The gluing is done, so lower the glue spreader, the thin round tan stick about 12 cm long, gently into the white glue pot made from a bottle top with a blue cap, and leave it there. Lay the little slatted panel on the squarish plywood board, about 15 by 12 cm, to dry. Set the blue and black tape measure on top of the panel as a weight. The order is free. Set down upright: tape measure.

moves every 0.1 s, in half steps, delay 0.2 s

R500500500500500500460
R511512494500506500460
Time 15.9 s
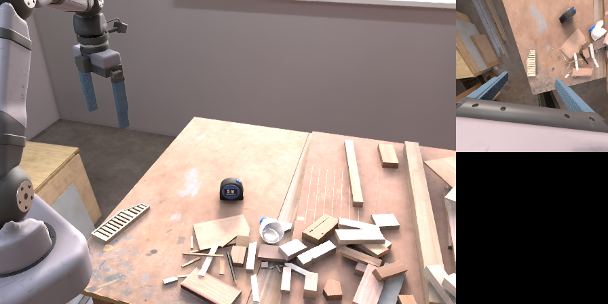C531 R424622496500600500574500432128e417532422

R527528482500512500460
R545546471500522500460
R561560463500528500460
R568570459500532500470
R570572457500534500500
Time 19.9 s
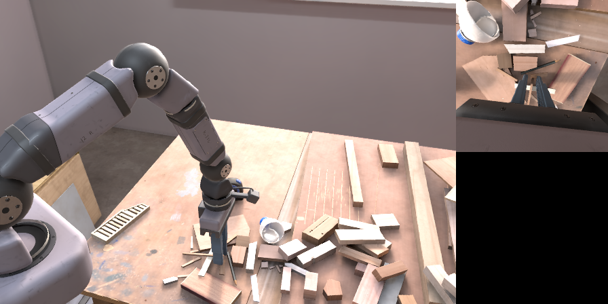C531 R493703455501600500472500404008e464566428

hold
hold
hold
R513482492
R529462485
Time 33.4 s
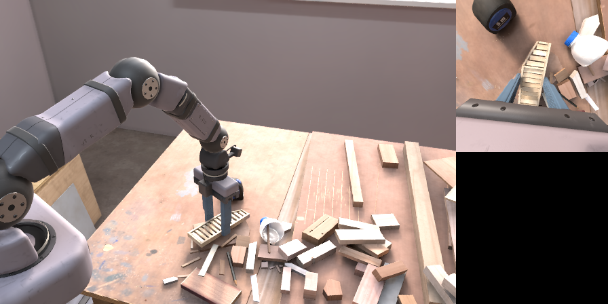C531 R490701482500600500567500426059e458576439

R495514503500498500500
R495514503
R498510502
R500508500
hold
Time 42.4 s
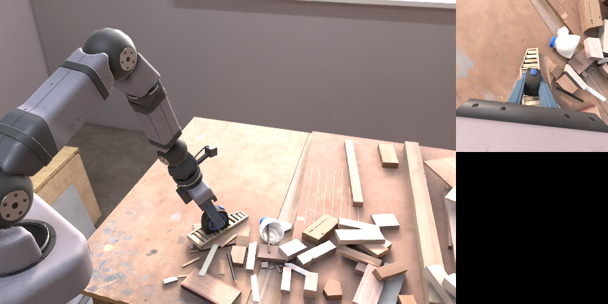C531 R490696483533592519550500414046e449562439

R500498500
R498476500
R496450497
R495426495
R495416495
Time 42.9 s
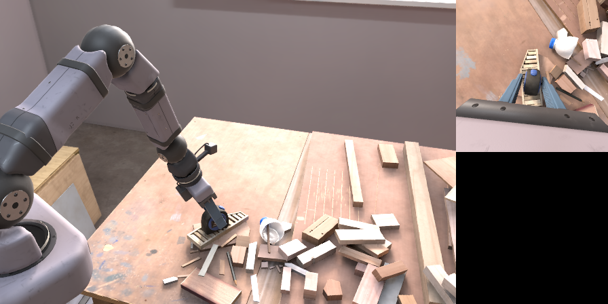C531 R490691483533592519550500414052e447558437

R494426497
R494446497500500500500
R496470497
hold
hold
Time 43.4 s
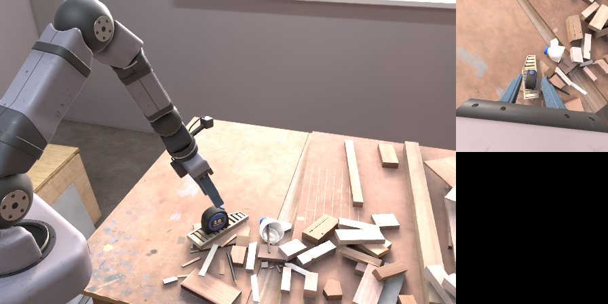C531 R488674482533592520550500414052e443546430

hold
hold
hold
hold
hold
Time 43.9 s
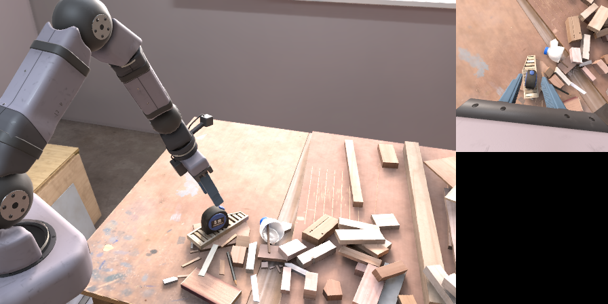C531 R488674482533592519550500414052e443546430

hold
hold
hold
hold
hold
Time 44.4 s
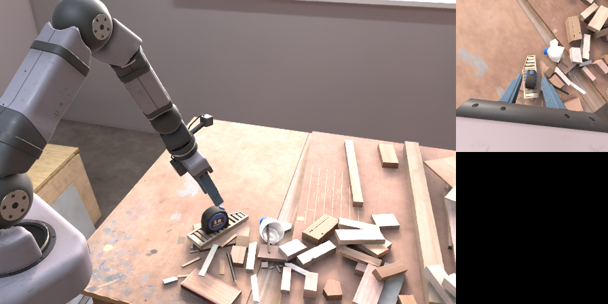C531 R488674482533592519550500414052e443546430

hold
hold
hold
hold
hold
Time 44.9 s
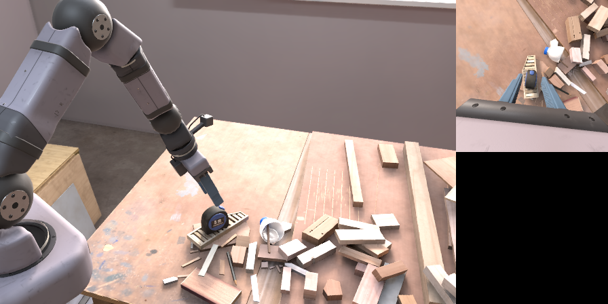C531 R488674482533592519550500414052e443546430

done
